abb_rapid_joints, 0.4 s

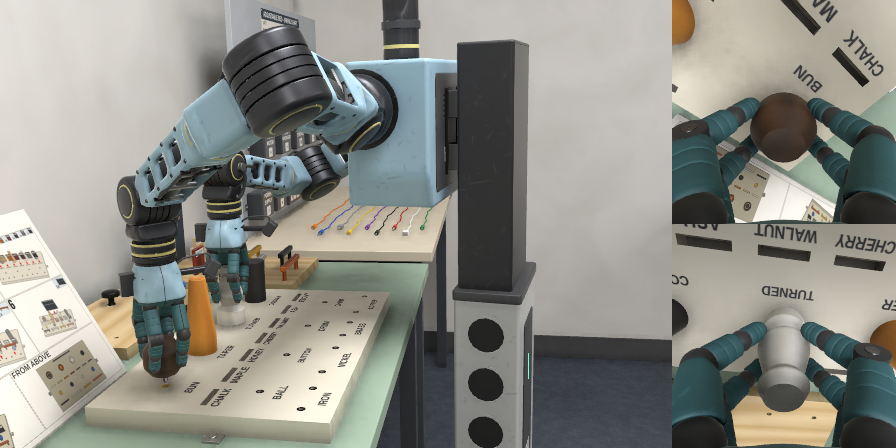R joints 56 -10 -78 84 -126 103 160, 334 141 887, 0 0 -100, -29 96 0, 27, tips 19 -21 131, 19 22 130, -19 23 130, -19 -23 130. L joints 46 107 -74 131 -99 62 168, 288 407 877, 0 0 -100, -76 65 0, 38, tips 19 26 130, 19 -28 131, -19 -27 131, -19 27 131. Torso joints 711. Base. Camera -294 1181 1238, 37 -91 -19, -93 -37 -4
T_ROB_R: MoveAbsJ [56.5,-10.3,-77.9,84.4,-125.6,102.5,160.2], vmax, fine, tool0;
T_ROB_R: g_MoveTo 26.8;
T_ROB_R: Set_thumb [18.9,-21.5,130.6];
T_ROB_R: Set_index [18.6,21.5,130.3];
T_ROB_R: Set_middle [-18.6,22.7,130.4];
T_ROB_R: Set_ring [-18.6,-22.6,130.3];
T_ROB_L: MoveAbsJ [46.4,107.2,-74.0,131.2,-98.7,62.3,167.7], vmax, fine, tool0;
T_ROB_L: g_MoveTo 37.7;
T_ROB_L: Set_thumb [18.8,26.3,130.5];
T_ROB_L: Set_index [18.6,-27.6,130.8];
T_ROB_L: Set_middle [-18.6,-27.2,131.2];
T_ROB_L: Set_ring [-18.6,26.9,130.8];
Set_torso [710.9];
Set_base [0.0,0.0,0.0];

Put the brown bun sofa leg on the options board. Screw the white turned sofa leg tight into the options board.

T_ROB_R: MoveAbsJ [62.0,-9.5,-82.4,84.2,-119.1,98.5,122.2], vmax, fine, tool0;
T_ROB_R: g_MoveTo 35.1;
T_ROB_R: Set_thumb [19.0,-25.8,130.7];
T_ROB_R: Set_index [18.6,25.9,130.5];
T_ROB_R: Set_middle [-18.6,26.8,130.4];
T_ROB_R: Set_ring [-18.6,-26.9,130.4];
T_ROB_L: MoveAbsJ [45.7,106.3,-74.8,130.5,-99.9,61.3,168.2], vmax, fine, tool0;
T_ROB_L: g_MoveTo 23.3;
T_ROB_L: Set_thumb [18.8,15.4,127.5];
T_ROB_L: Set_index [18.6,-8.6,125.2];
T_ROB_L: Set_middle [-18.6,-7.3,125.2];
T_ROB_L: Set_ring [-18.6,8.0,125.2];
Set_base [-0.1,0.1,0.0];
